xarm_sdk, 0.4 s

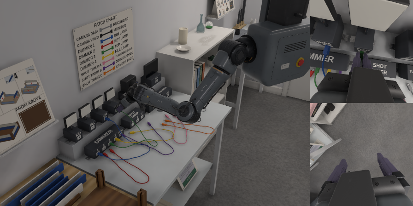R 447 -490 176, 0 0 -100, 0 -100 0, 94. L 501 627 136, 55 32 -77, 50 -86 0, 11. Base. Camera -1008 1194 1126, 76 -40 -51, -47 -88 0
right.set_servo_cartesian([447.3, -490.1, 175.6, 180.0, 0.1, 0.0])
right.set_gripper_position(850)
left.set_servo_cartesian([500.7, 626.9, 136.2, -179.9, -39.6, 30.2])
left.set_gripper_position(97)
base.move(0.0, 0.0, 0.0)

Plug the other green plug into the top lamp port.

right.set_servo_cartesian([448.4, -489.5, 175.9, 180.0, 0.0, 0.0])
left.set_servo_cartesian([501.2, 627.7, 137.2, -180.1, -39.8, 30.3])
left.set_gripper_position(215)
